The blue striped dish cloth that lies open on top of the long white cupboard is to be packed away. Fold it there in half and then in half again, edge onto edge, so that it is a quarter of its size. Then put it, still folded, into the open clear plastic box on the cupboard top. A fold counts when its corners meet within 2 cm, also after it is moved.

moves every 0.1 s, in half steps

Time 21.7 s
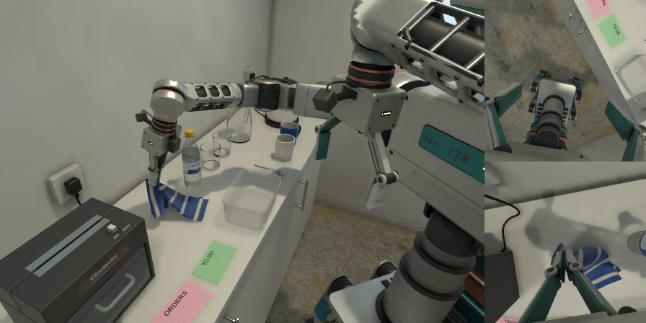C532 R439631431473596502537509593002e522582481 L548578359500600500467500594144e585531286

hold
hold
hold
hold
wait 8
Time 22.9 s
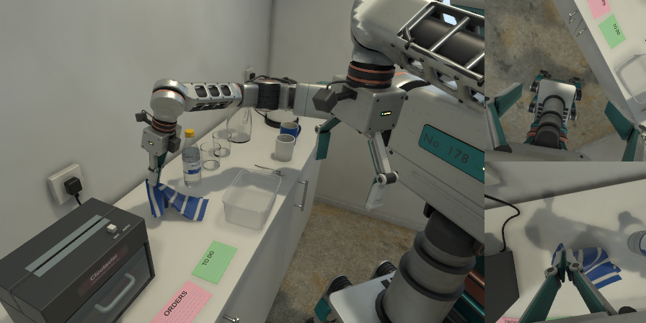C532 R439631431474596502536509593002e522582481 L548578359500600500467500594144e585531286

R492510493507500500500
R485520487516498498500
R478536474529496495500
R476540468536494495500e477478389
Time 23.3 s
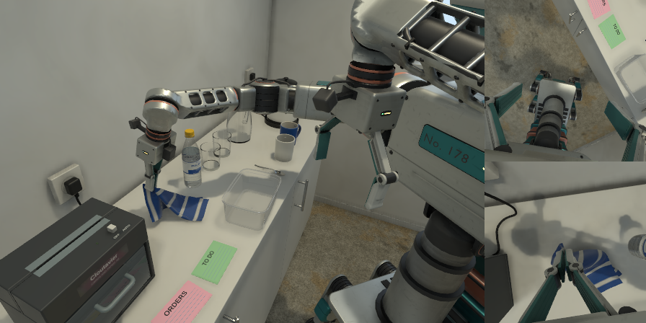C532 R436636428476596512535497594002e520581473 L548578359500600500467500594144e585531286

R482536463538484496500e484476394
R489528463532474498500e491480419
R500522460526466498500e497490444
R507520457522462499500
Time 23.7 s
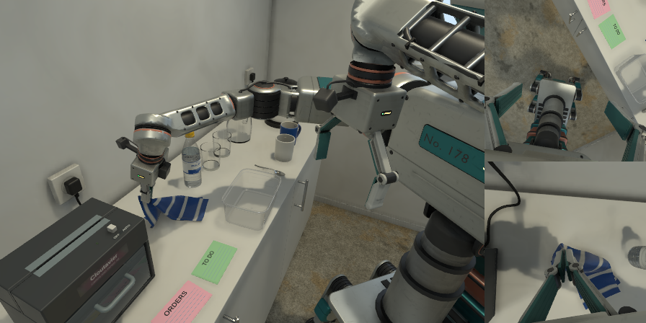C532 R435641421474593526520478596002e517578457 L548578359500600500467500594144e585531286

R512518453520460497500
R513518452519458498500
R515518453516458501500
R514518459509458505500
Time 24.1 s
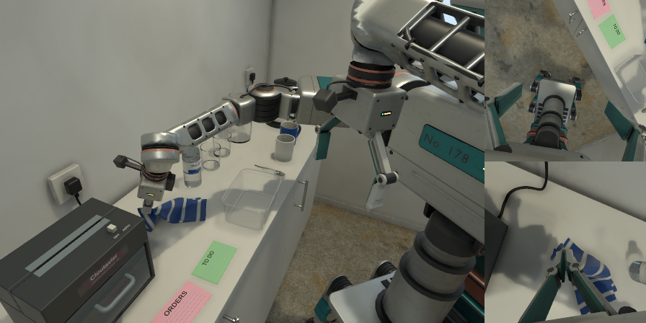C532 R437644412467590529495468594002e517578453 L548578359500600500467500594144e585531286

R515516463503456508500
R514516466500456510500
R514514466499456511500
R516516465499456511500
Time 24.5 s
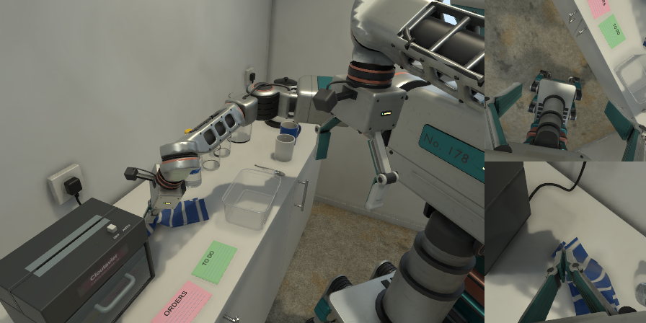C532 R439647406455587519472465589002e518580461 L548578359500600500467500594144e585531286

R514516466497456510500
R516518465499454511500
R521522461500456513500
R526526455503456513500
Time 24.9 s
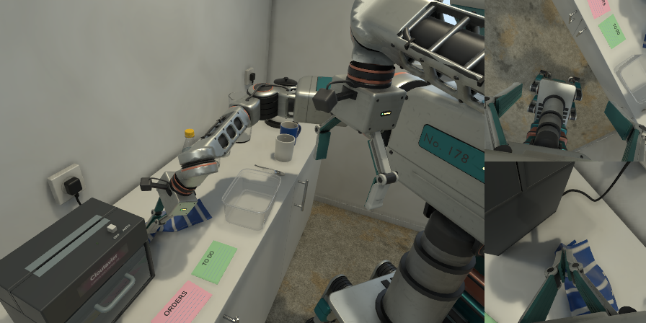C532 R443650400445583505451463579002e519583469 L548578359500600500467500594144e585531286

R529528452504458515500
R527528454507460515500
R526526462516470508500
R523524467529484498500e490472437
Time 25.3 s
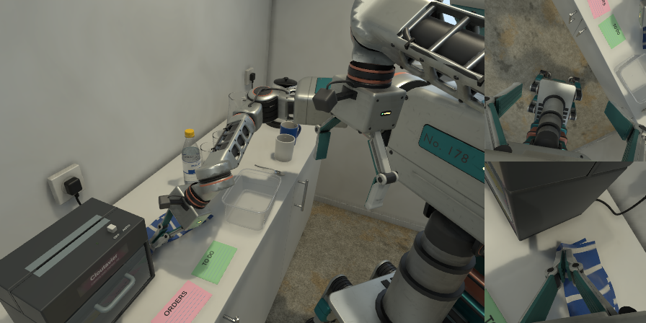C532 R448655392439579498438454563002e519586471 L548578359500600500467500594144e585531286

R518518471538496494500e486444400
R516514475544502491500e489442377
R514512479544504491500
R513508480542504493500
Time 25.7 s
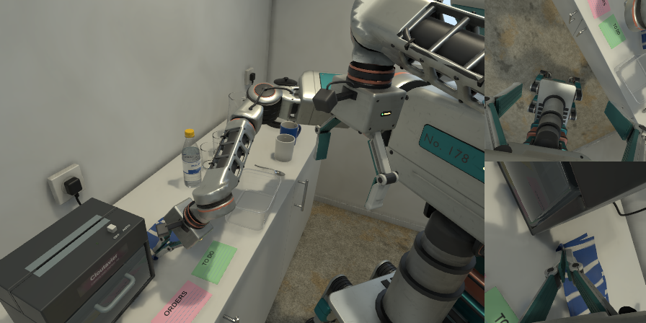C532 R450658388443580519435442550002e517578452 L548578359500600500467500594144e585531286

R511506484532502496500
R510504487522502496500
hold
R502502499506500498500
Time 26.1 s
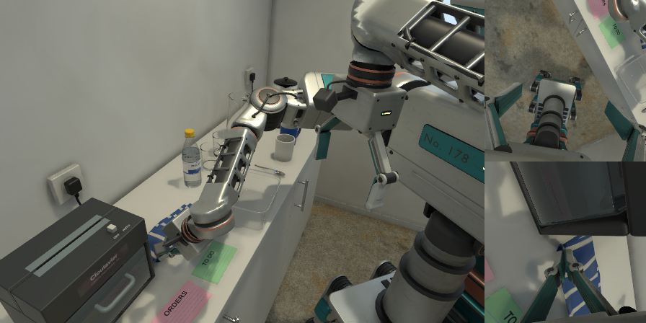C532 R452659386445578530434438543002e519577439 L548578359500600500467500594144e585531286

hold
hold
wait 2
R503494498498500501518
R508488494500500500523
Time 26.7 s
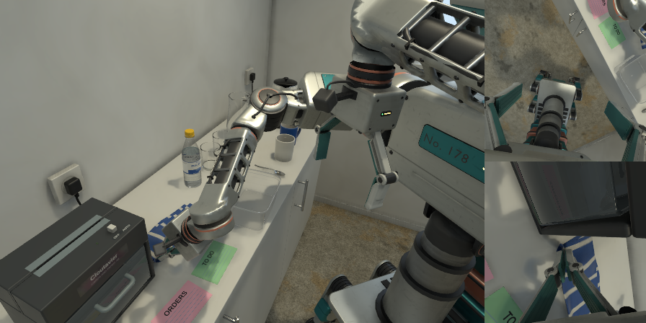C532 R452659385445578530434438542002e519577438 L548578359500600500467500594144e585531286

R518474491
R524464489500498500526
R519458495501490494500
R508462507503478490504
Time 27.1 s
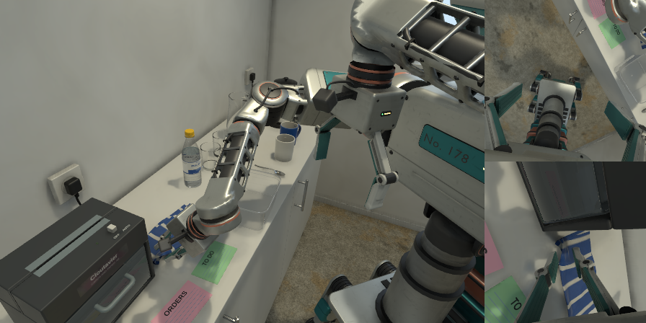C532 R455653384445578529433438541029e519572439 L548578359500600500467500594144e585531286

R496462518505468484500
R491462525505462481504
R486458528505460481500
R487460533505460481503
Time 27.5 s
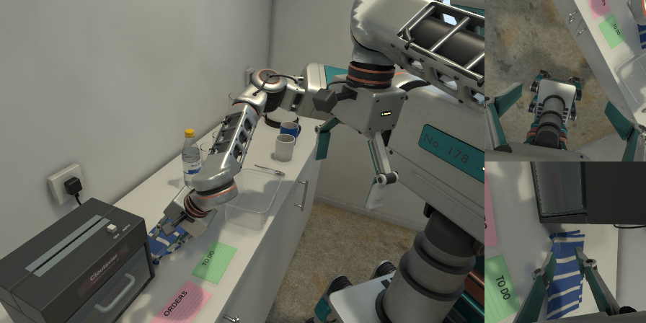C532 R455647387447582521422443525037e518567449 L548578359500600500467500594144e585531286

R488462534505460481500
R491468535504460479500
R493474530504460479500
R496482528507460480504
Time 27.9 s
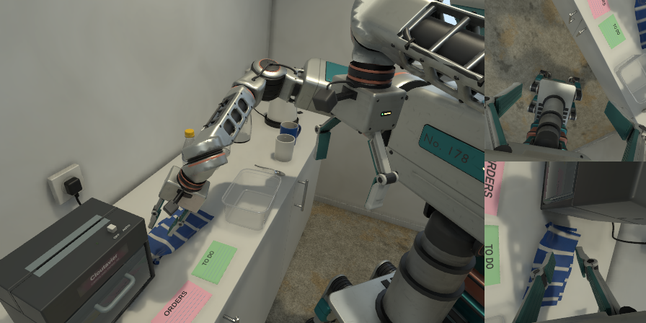C532 R453640394455589510411455500040e519563460 L548578359500600500467500594144e585531286

R497484522505458481500
R499486521505458481500
R498488524505460481500
R500490526505460481503
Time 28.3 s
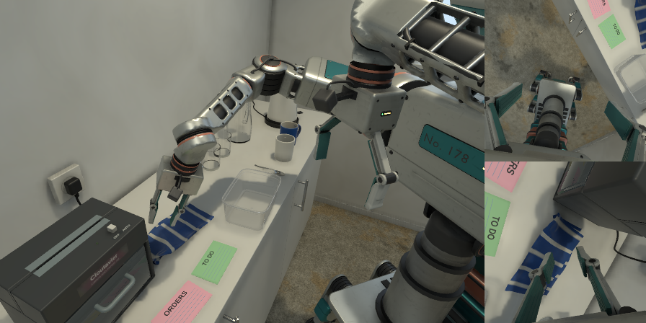C532 R452637398464593503409466475044e520562466 L548578359500600500467500594144e585531286

R500490526507460480500
R499490528505458481500
R499488528505458481500
R500490530505458481503
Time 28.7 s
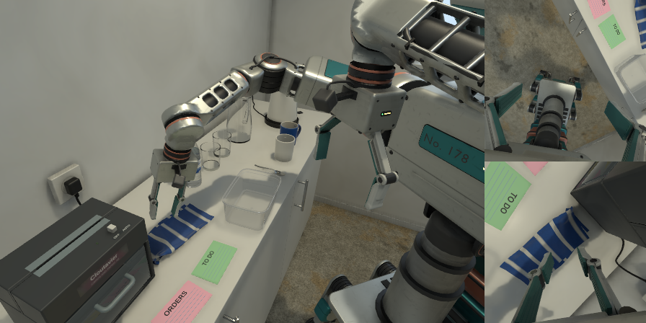C532 R452636403475597499416478451047e521561469 L548578359500600500467500594144e585531286

R499490528507460480500
R499490528507460480500
R501490527505458481500
R501490527505458481503
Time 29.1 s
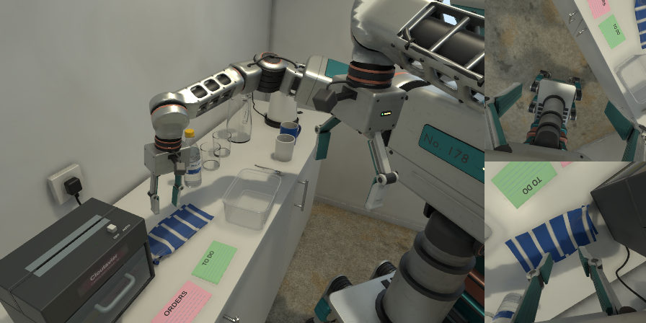C532 R452634408488599498429490431050e520560468 L548578359500600500467500594144e585531286

R501490527505462484500
R500490523505468484500
R501494517504476489500
R500496510504484492500
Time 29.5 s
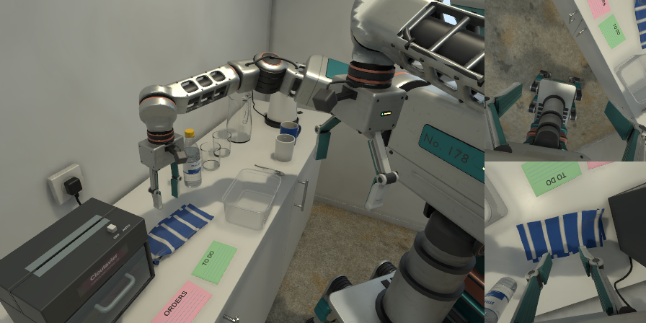C532 R452632412498600499444498417053e520560464 L548578359500600500467500594144e585531286

R499500506502492496500
R500500503
hold
hold
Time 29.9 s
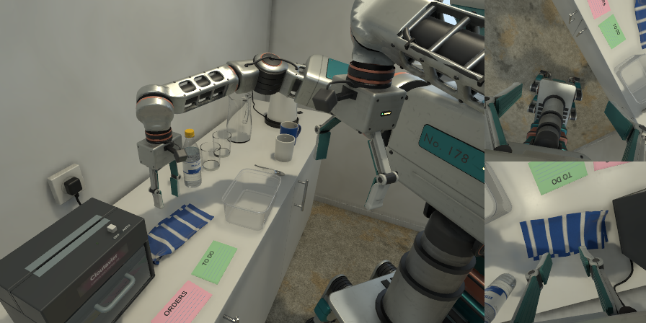C532 R452632413500600499447500415053e520560463 L548578359500600500467500594144e585531286

hold
R500500497497506500500
R500502493496514501500
R500502487492524499500
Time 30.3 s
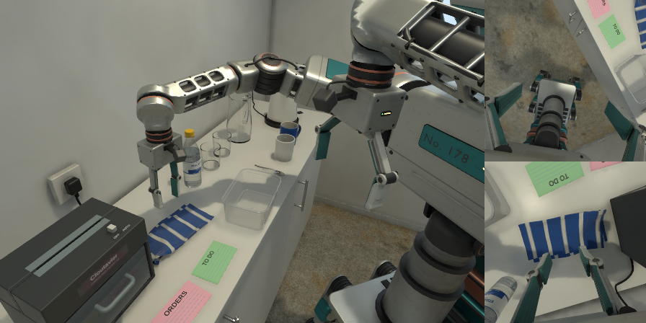C532 R452632412500600498443498418053e520560463 L548578359500600500467500594144e585531286

R501504482489532499496
R500502477486538498500
R502504476487540500495
R502504476486540498500
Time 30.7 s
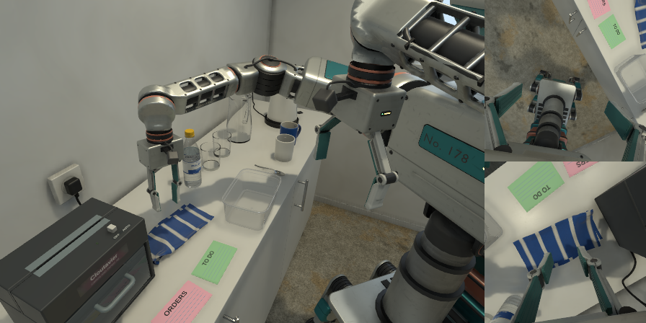C532 R452633409500600491427494431048e520562465 L548578359500600500467500594144e585531286

R502504476484542499500
R502504476484542499500
R502504476484542499496
R502504476484540499500
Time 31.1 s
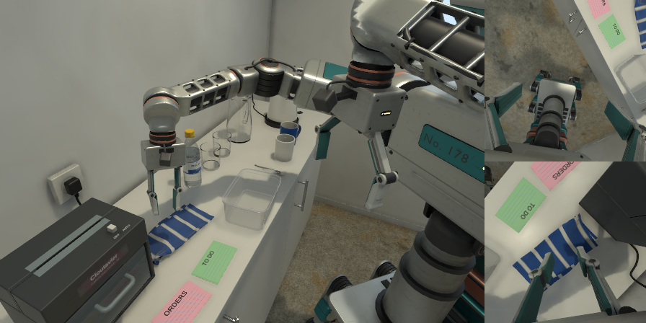C532 R453633404497598482412489453044e520564469 L548578359500600500467500594144e585531286

R500506477486542498500
R500506477486542498500
R501508479486542498496
R501508479484542499500
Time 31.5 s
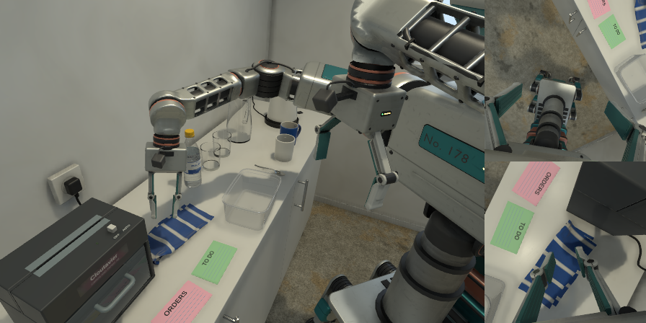C532 R453635400491596475403487482040e520567473 L548578359500600500467500594144e585531286

R501510479484542499500
R501512479484542499500
R500514477484540499497
R502518476484540499500
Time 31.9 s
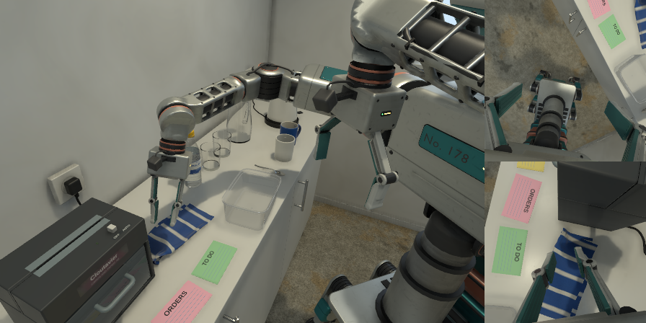C532 R453637396485594469401486508037e521570477 L548578359500600500467500594144e585531286

R502522473486542498500
R502526473486542498500
R503528475486542498497
R503530478484542499500
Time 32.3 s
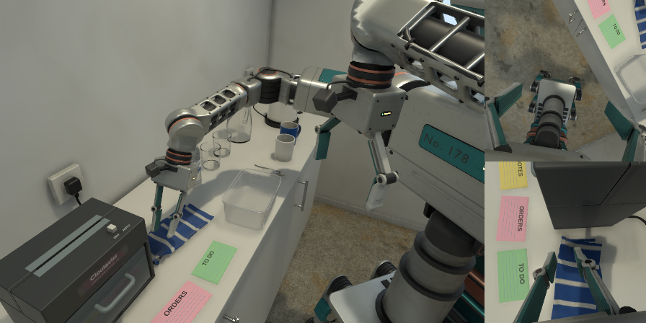C532 R453641391477591466407489535034e521573479 L548578359500600500467500594144e585531286

R501528479484542499500
R501530479486540498500
R501526479487536500500
R502520483490526500500
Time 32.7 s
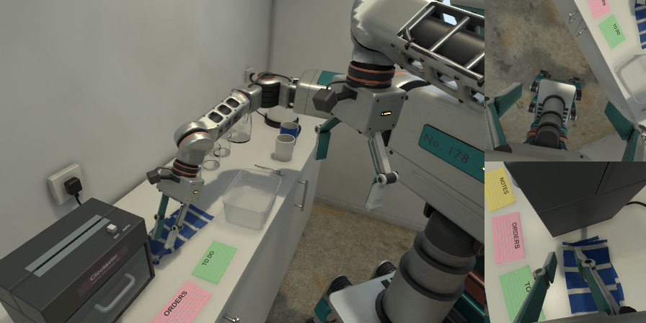C532 R454647387469588465418494556034e521577479 L548578359500600500467500594144e585531286

R500512490493518500500
R500506497
hold
R500502500500502500500
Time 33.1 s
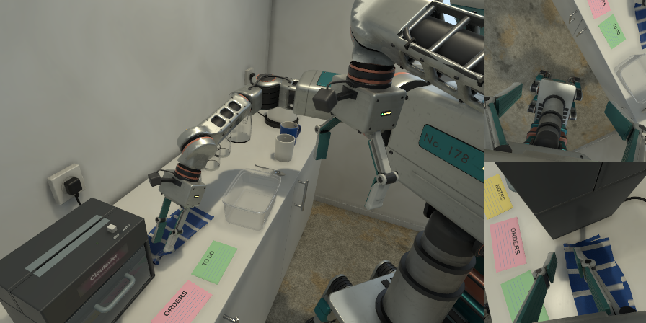C532 R454648386467587465421495561034e521579480 L548578359500600500467500594144e585531286

hold
hold
R492516496499498496500
R482532493501498492500
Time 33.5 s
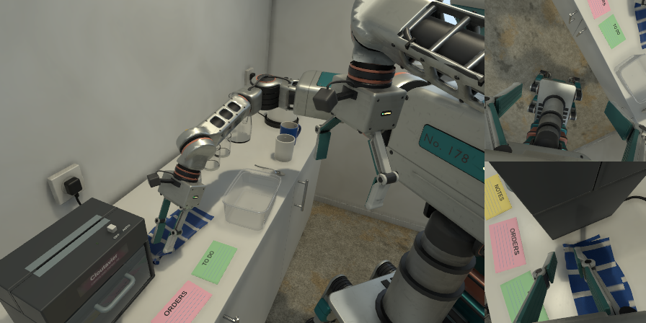C532 R453649386468588465421496561034e521579479 L548578359500600500467500594144e585531286

R478544491500498490500
R481542492501498492500
R489538496
R496530498
